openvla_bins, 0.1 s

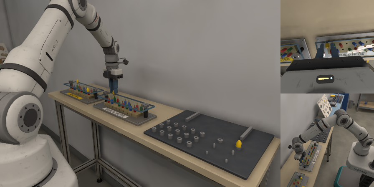R -142 -16 1065, 2 96 30, 71 19 -67, 22. Base. Camera 373, -1 -96 -29

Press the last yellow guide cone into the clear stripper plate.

130 118 122 128 128 128 50 128 128 128
